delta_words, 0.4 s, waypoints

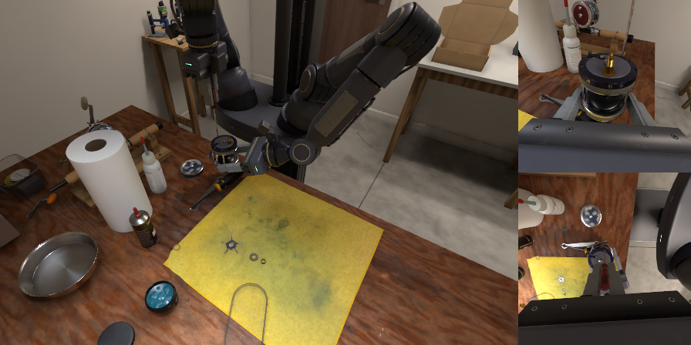R -118 352 634, 2 100 -1, 46 0 89, 11. L -89 522 606, -91 34 25, 27 1 96, 69. Base. Camera 594, 0 69 73, 100 0 0

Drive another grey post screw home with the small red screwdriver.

R right 3 down 3 away 2 tipaway 1 cw 56 tipright 1 close 11 L up 2 tipleft 1 close 10 B500500500
